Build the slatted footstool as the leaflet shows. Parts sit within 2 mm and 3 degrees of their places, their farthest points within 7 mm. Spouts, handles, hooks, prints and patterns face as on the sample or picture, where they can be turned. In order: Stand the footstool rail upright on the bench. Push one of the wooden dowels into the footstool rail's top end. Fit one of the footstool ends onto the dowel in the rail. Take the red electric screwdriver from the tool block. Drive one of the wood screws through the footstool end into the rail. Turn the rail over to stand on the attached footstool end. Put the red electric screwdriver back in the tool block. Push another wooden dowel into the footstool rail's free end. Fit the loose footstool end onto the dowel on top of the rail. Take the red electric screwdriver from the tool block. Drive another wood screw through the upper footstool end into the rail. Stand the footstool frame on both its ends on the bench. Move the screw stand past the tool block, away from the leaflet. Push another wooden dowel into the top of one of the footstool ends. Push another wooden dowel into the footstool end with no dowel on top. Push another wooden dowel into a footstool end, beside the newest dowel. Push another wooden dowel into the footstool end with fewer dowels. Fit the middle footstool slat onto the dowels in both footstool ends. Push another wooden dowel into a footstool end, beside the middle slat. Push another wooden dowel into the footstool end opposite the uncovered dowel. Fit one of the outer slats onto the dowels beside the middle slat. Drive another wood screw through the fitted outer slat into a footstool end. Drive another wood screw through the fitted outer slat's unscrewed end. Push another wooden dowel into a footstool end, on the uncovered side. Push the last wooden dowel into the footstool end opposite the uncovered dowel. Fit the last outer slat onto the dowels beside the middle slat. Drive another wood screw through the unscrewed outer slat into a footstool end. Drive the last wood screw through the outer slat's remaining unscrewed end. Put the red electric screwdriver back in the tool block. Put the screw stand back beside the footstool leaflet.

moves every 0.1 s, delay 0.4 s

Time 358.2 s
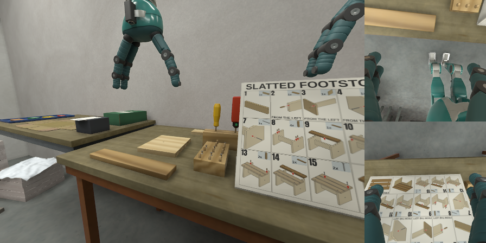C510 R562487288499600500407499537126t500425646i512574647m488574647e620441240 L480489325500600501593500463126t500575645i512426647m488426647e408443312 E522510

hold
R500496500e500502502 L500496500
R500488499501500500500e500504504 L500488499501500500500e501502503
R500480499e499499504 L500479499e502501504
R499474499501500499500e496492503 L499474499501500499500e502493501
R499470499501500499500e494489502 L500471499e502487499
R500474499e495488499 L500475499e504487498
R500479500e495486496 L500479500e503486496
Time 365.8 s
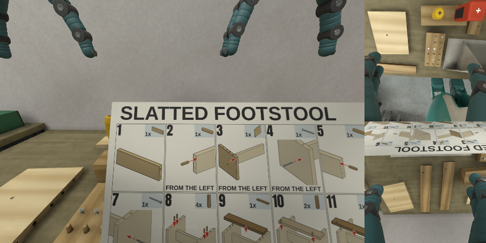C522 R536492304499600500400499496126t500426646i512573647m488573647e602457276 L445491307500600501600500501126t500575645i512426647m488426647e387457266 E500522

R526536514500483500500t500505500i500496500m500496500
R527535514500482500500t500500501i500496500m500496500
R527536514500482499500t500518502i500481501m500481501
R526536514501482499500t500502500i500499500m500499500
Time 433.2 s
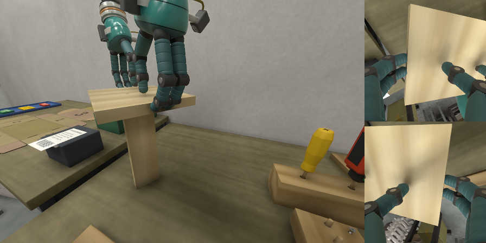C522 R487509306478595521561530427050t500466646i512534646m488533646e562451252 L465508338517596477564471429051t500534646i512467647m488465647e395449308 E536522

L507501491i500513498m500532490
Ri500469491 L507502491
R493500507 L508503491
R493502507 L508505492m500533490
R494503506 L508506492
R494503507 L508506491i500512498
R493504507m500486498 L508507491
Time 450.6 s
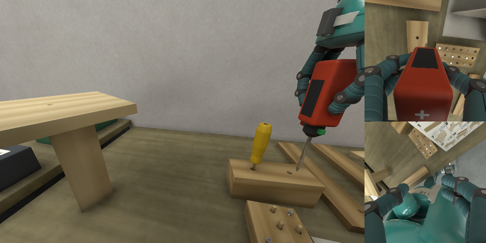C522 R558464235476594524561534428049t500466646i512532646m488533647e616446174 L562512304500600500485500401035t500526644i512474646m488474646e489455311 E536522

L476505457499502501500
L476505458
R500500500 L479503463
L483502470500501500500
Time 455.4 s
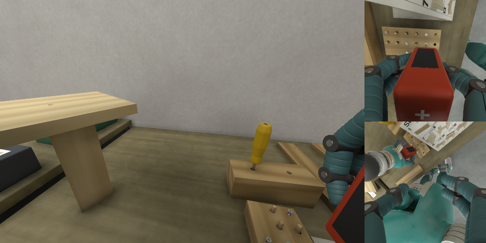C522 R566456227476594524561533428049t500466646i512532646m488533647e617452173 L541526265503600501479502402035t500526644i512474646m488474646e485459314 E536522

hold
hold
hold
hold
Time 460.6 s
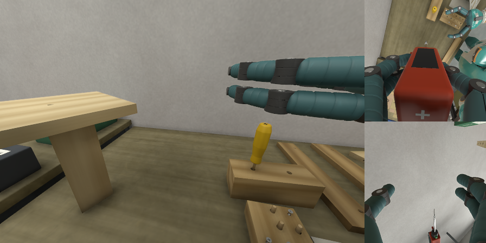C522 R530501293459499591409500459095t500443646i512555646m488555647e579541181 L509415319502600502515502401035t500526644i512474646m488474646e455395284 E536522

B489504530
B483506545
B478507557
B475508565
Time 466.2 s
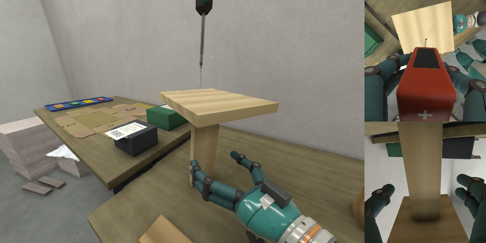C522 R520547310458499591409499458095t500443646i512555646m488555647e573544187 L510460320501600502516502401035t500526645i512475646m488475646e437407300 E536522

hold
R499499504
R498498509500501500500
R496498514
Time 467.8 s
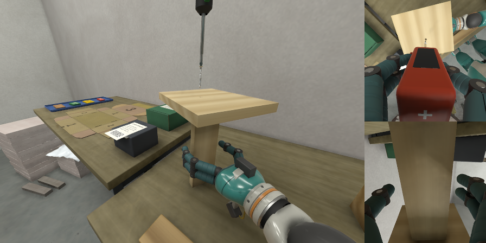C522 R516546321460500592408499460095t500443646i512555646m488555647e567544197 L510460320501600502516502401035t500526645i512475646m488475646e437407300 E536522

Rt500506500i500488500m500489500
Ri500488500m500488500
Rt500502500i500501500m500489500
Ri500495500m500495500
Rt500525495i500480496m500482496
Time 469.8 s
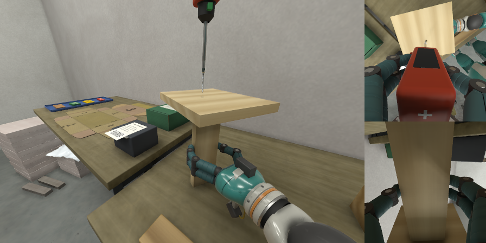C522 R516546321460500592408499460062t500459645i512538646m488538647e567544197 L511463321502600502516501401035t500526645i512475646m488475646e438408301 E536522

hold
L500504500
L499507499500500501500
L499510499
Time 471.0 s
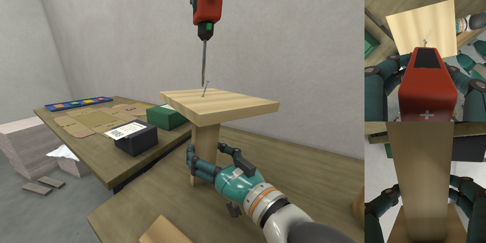C522 R516546320460500592408499460062t500459645i512538646m488538647e567544197 L511469320502600501515501401035t500526645i512474646m488475646e438410303 E536522

L500506500
L499508500
L499508500
L500507500
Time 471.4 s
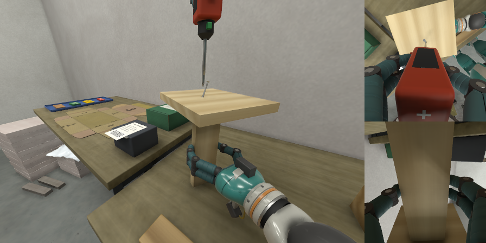C522 R516546321460500592408499460062t500459645i512538646m488538647e567544197 L511469320502600501515500401035t500526645i512474646m488474646e438410303 E536522

L500507500
L500507499
L500507499
L500507500
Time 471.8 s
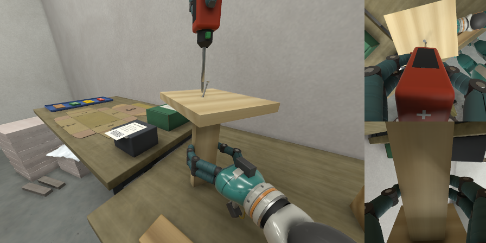C522 R516546321460500592408499460062t500459645i512538646m488538647e567544197 L511473320502600501515500401035t500526645i512474646m488474646e437411304 E536522

L500506500
L500505500
hold
hold
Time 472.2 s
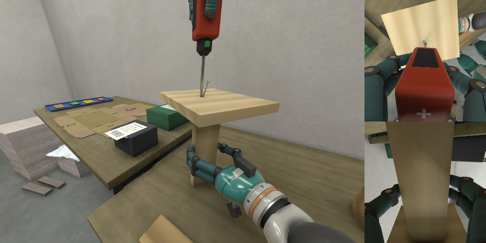C522 R516546321460500592408499460062t500459645i512538646m488538647e567544197 L511476320502600501515500401035t500526645i512474646m488474646e438411305 E536522

Lt500455473
hold
hold
hold
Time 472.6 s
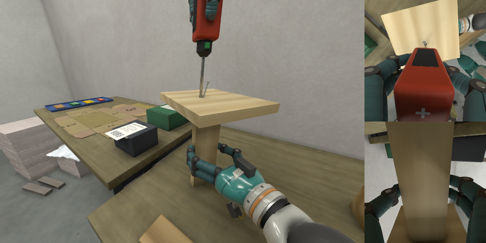C522 R516546321460499592408499460062t500459645i512538646m488538647e567544197 L511477320502600501515501401035t500526644i512474646m488474646e438412305 E536522

L499508501
L499510501
L499511500
L499512501t500455472i500537483m500538483
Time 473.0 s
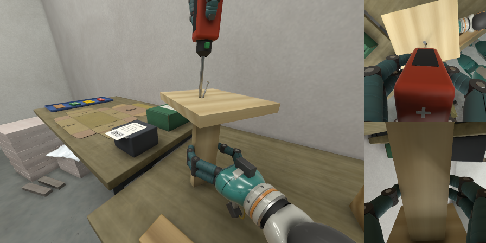C522 R516546321460500592408499460062t500459645i512538646m488538647e567544197 L511477320502600501515501401035t500526644i512474646m488474646e438412305 E536522

L499513501
hold
hold
L498513501
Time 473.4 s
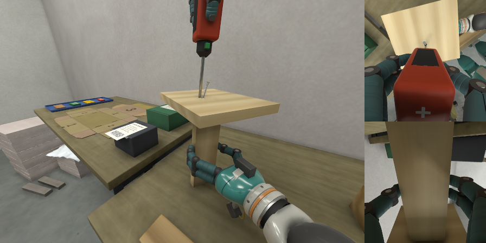C522 R516546321460499592408499460062t500458645i512538646m488538647e567544197 L511477320502600501515501401034t500525644i512474646m488474646e438412305 E536522

hold
hold
hold
hold
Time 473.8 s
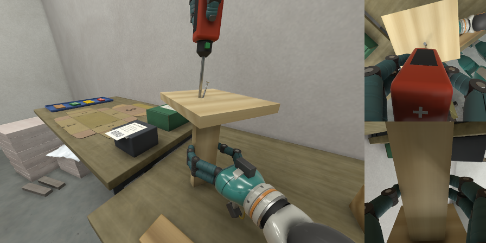C522 R516546321460499592408499460062t500458645i512538646m488538647e567544197 L512477320502600501515501401034t500525644i512473646m488473646e438412305 E536522

hold
hold
L498510501
L498507501
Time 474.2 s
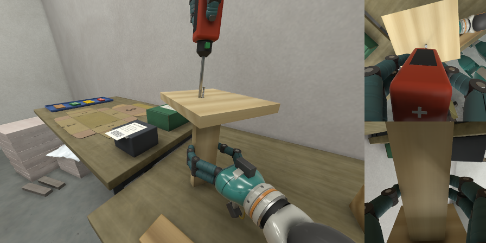C522 R516546321460499592408499460062t500458645i512538646m488538647e567544197 L512477320502600502515501401034t500524644i512473646m488473646e438412305 E536522

L499502501
L499497500
L500491500
L500485500
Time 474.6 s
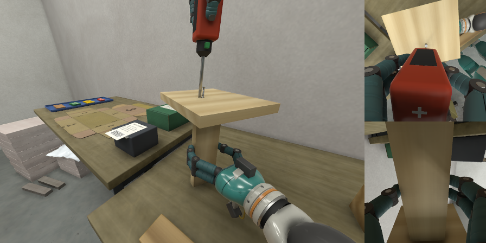C522 R516546321460499592408499460062t500458645i512538646m488538647e567544197 L511477320502600501515501401034t500524644i512473646m488473646e438412305 E536522

L500483500
L500486500
L501492500
hold
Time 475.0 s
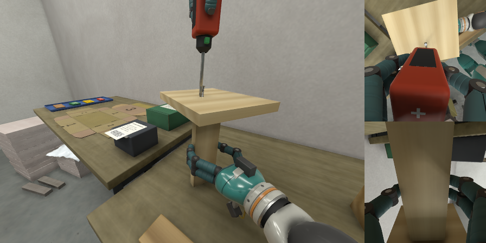C522 R516546321460500592408499460062t500459645i512538646m488538647e567544197 L511474320501600501515501401035t500524644i512473646m488473646e438412305 E536522

hold
hold
hold
L500501500
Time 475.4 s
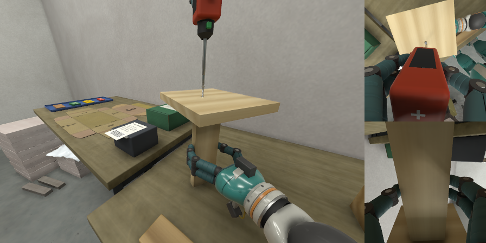C522 R516546321460500592408499460062t500459645i512538646m488538647e567544197 L511469320502600501515501401035t500524644i512473646m488473646e437411304 E536522

L500502500
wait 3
L500497500
L500493500
L500488500
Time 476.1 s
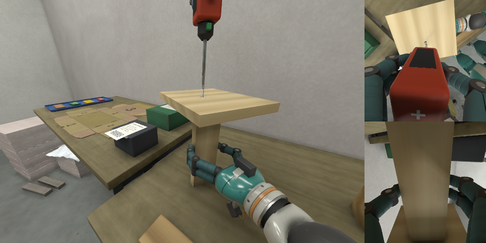C522 R516546321460500592408499460062t500459645i512538646m488538647e567544197 L511470320502600501515501401035t500524644i512473646m488473646e437411304 E536522

L501486500
L501485500e501495495
L500485500e501494494
L500487500
L500490500
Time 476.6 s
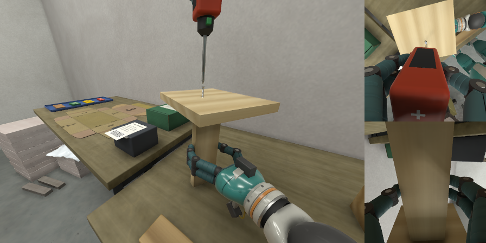C522 R516546321460500592408499460062t500459645i512538646m488538647e567544197 L511467320502600501515500401035t500524644i512473646m488473646e437410303 E536522

L500495500
hold
hold
hold
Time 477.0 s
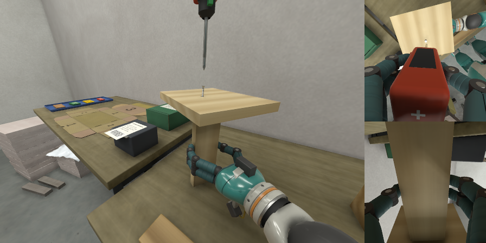C522 R516546321460500592408499460062t500459645i512538646m488538647e567544197 L511461321502600501515500401035t500524644i512473646m488473646e438408302 E536522

hold
L500498500
hold
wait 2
L500503499
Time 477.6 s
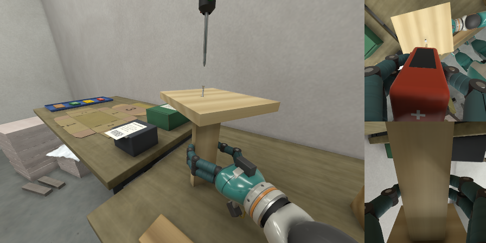C522 R516546321460500592408499460062t500459645i512538646m488538647e567544197 L511460321502600501515500401035t500524644i512473646m488473646e438408301 E536522

L500508498501500499500
L500512498502500499500
L500514498503499499500
L500513499
L500510499
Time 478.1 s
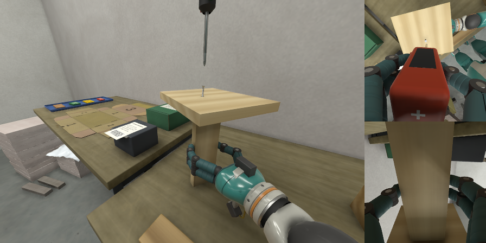C522 R516546321460500592408499460062t500459645i512538646m488538647e567544197 L511460320502600501515500401035t500524644i512473646m488473646e438408302 E536522

L500507499
L500504500
hold
hold
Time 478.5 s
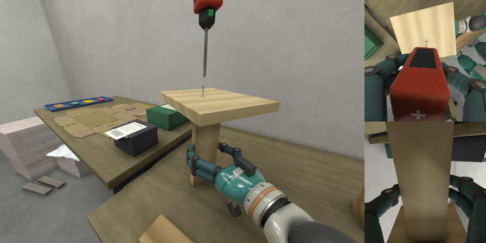C522 R516546321460500592408499460062t500459645i512538646m488538647e567544197 L511466320503600504516504401035t500524644i512473646m488473646e437409302 E536522

hold
hold
hold
L500498499
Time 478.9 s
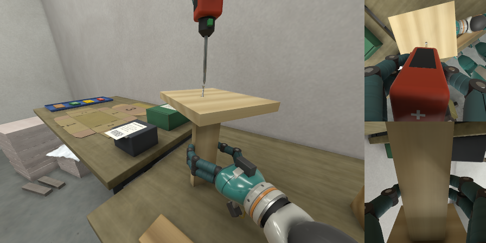C522 R516546321460500592408499460062t500459645i512538646m488538647e567544197 L511468320503600504516503401035t500524644i512473646m488473646e437410303 E536522

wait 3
L499500501
L498501502
hold
L500500500
hold
hold
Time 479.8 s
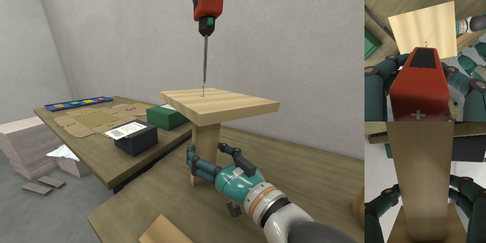C522 R516546321460500592408499460062t500459645i512538646m488538647e567544197 L511468320503600504516503401035t500524644i512473646m488473646e437410303 E536522

hold
L500500500t500456473m500540481
L500502500
L500504500
L499505500
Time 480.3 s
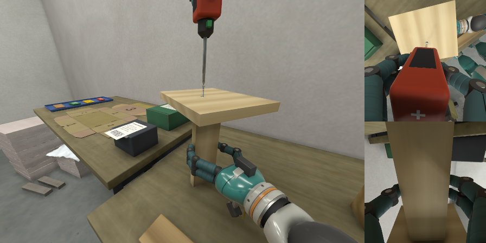C522 R516546321460500592408499460062t500459645i512538646m488538647e567544197 L511469320503600504516503401035t500524644i512473646m488473646e436410303 E536522

L499506500
L499505500
L500504501
hold
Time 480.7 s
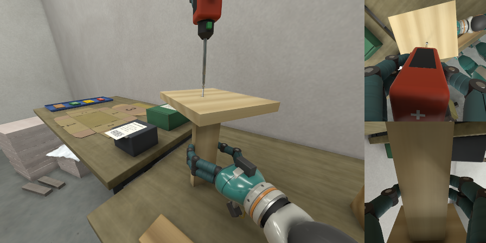C522 R516546321460500592408499460062t500459645i512538646m488538647e567544197 L511469320503600504516504401034t500524644i512473646m488473646e436410303 E536522

hold
hold
L499502500
hold
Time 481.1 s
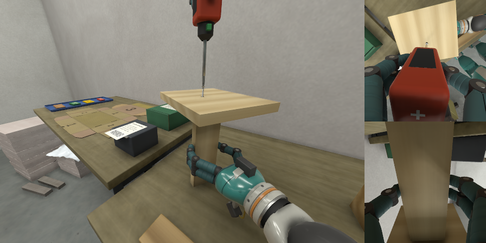C522 R516546321460499592408499460062t500459645i512538646m488538647e567544197 L511470320503600504516503401034t500524644i512473646m488473646e436410304 E536522

hold
hold
hold
hold
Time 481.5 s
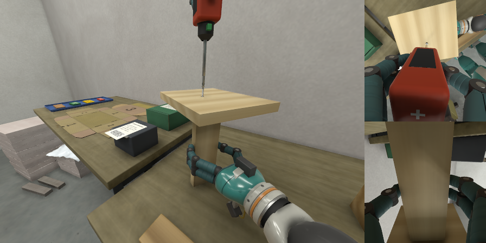C522 R516546321460500592408499460062t500459645i512538646m488538647e567544197 L511470320503600504516503401034t500524644i512473646m488473646e436410304 E536522

hold
hold
hold
hold
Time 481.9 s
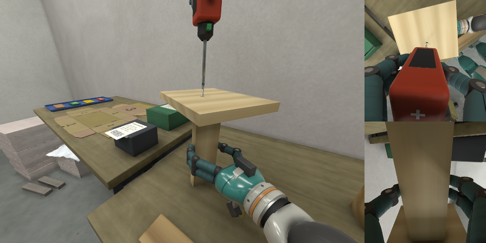C522 R516546321460500592408499460062t500459645i512538646m488538647e566544197 L511470320503600504516503401034t500524644i512473646m488473646e436410304 E536522

hold
hold
hold
hold
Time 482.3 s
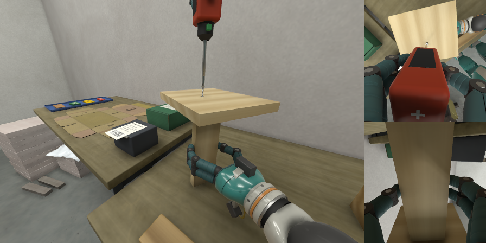C522 R516546321460500592408499460062t500459645i512538646m488538647e566544197 L511470320503600504516503401034t500524644i512473646m488473646e436410304 E536522

L500504500
L500506500
L499507500
L499508500
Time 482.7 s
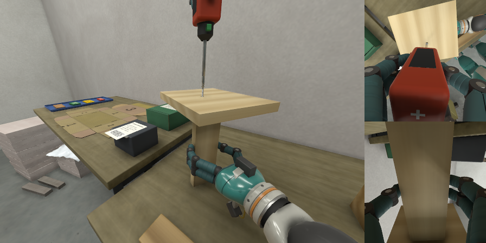C522 R516546321460500592408499460062t500459645i512538646m488538647e566544197 L511470320503600504516503401034t500524644i512473646m488473646e436410304 E536522

L499508501
L499509501
hold
L499508501m500539483
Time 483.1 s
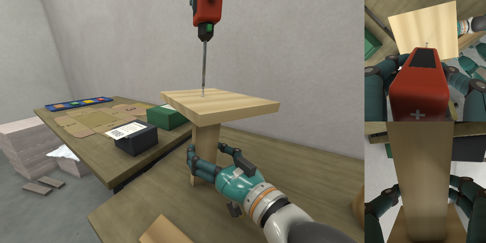C522 R516546321460500592408499460062t500459645i512538646m488538647e567544197 L511470320504600504516504401034t500524644i512473646m488473646e436410304 E536522

hold
L499508501500501501500
hold
hold
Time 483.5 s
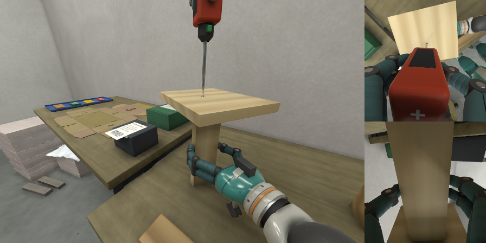C522 R516546321460499592408499460062t500459645i512538646m488538647e567544197 L511470320504600504516504401034t500524644i512473646m488473646e436411304 E536522

hold
hold
L499509501
L499511501
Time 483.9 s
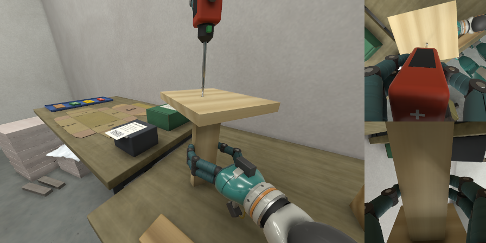C522 R516546321460500592408499460062t500459645i512538646m488538647e566544197 L511471320504600504516504401034t500524644i512473646m488473646e436411304 E536522

L499512501
L499512501
L499513501
hold
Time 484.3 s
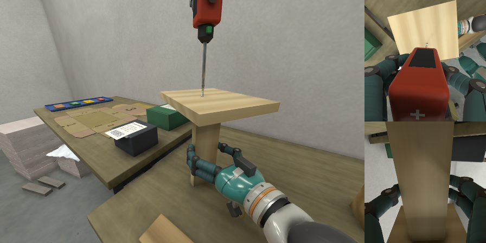C522 R516546321460500592408499460062t500459645i512538646m488538647e566544197 L511471320504600505516504401034t500524643i512472646m488473646e436411304 E536522

L498513501
hold
L498513502
L499513502
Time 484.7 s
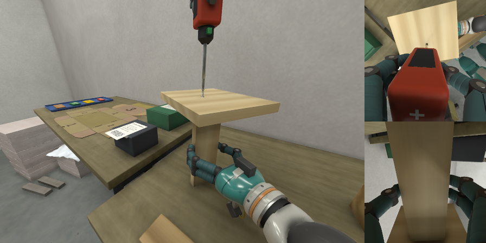C522 R516546321460499592408499460062t500459645i512538646m488538647e566544197 L511471320504600505516504401034t500524643i512472646m488473646e436411304 E536522

hold
hold
hold
hold
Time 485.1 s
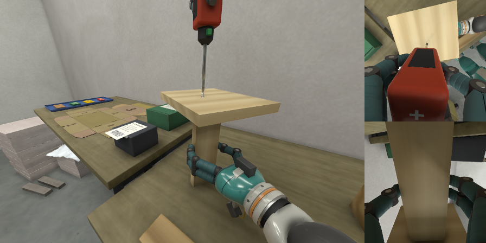C522 R516546321460499592408499460062t500459645i512538646m488538647e566544197 L511472320504600505516504401034t500524643i512472646m488472646e436411305 E536522

hold
hold
hold
hold
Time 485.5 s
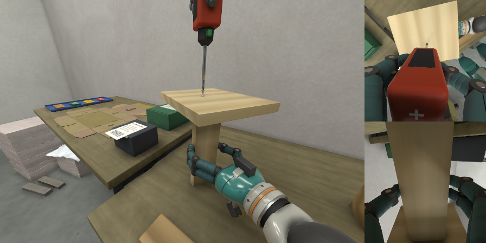C522 R516546321460499592408499460062t500459645i512538646m488538647e566544197 L511472320504600505516504401034t500524643i512472646m488472646e436411305 E536522

L499512501
L499514501
Rt500550480m500457484 L498516501
L498516501
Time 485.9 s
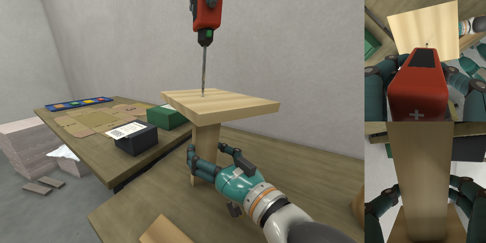C522 R516546321460500592408499460062t500459645i512538646m488538647e566544197 L511472320504600505517504401034t500524643i512472646m488473646e436411305 E536522

L498517501
hold
L498517502
L498517502
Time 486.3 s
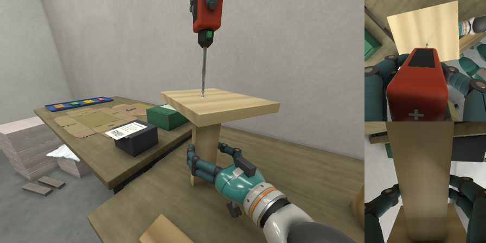C522 R516546321460500592408499460062t500458645i512538646m488538647e566544197 L511473320504600505517504401034t500524643i512472646m488472646e436411305 E536522

L498517502
L498517501
L498517501
hold
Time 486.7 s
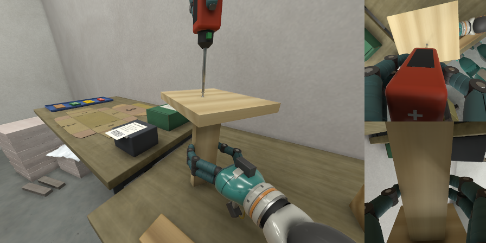C522 R516546321460499592408499460062t500458645i512538646m488538646e566545197 L511473320504600505517504402034t500523643i512472646m488472646e436411305 E536522

L498517502
hold
L498517501
L498517501
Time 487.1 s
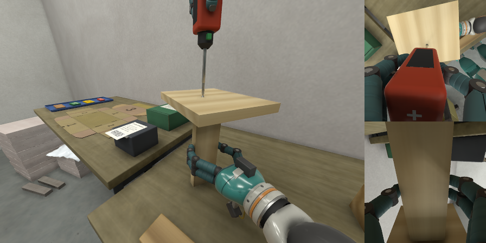C522 R516546321460499592408499460062t500458645i512538646m488538646e566545197 L511474320504600505517505402034t500523643i512471646m488472646e436412305 E536522

hold
L499517502
L499518502
hold
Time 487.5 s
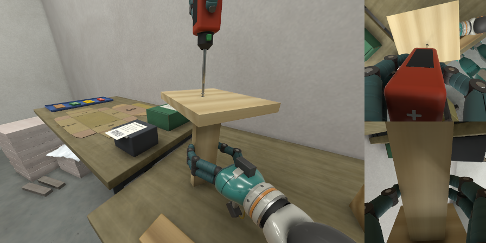C522 R516546321460499592408499460062t500458645i512538646m488538646e566545197 L511474320504600505517505402034t500523643i512471646m488472646e436412305 E536522

L498517501
L498517501
L498518501
hold
